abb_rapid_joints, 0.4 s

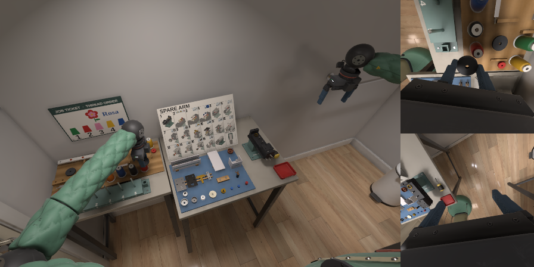R joints 86 58 -79 107 -90 98 -132, 754 -341 1189, 0 0 -100, 0 -100 0, 110. L joints 41 72 -49 103 75 -86 112, 689 562 968, 0 1 -100, 100 -7 0, 45. Torso joints 802. Base. Camera 125 361 1722, 68 -9 -73, -13 -99 0
T_ROB_R: MoveAbsJ [85.8,58.5,-78.9,106.6,-90.2,97.6,-132.1], vmax, fine, tool0;
T_ROB_R: g_MoveTo 110.0;
T_ROB_L: MoveAbsJ [40.7,71.8,-48.6,102.9,74.6,-86.4,112.2], vmax, fine, tool0;
T_ROB_L: g_MoveTo 45.2;
Set_torso [801.7];
Set_base [0.0,0.0,0.0];

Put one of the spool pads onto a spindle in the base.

T_ROB_R: MoveAbsJ [85.8,58.3,-78.9,106.3,-90.3,97.6,-132.3], vmax, fine, tool0;
T_ROB_L: MoveAbsJ [34.6,82.7,-47.9,107.9,79.8,-79.2,109.7], vmax, fine, tool0;
T_ROB_L: g_MoveTo 41.1;
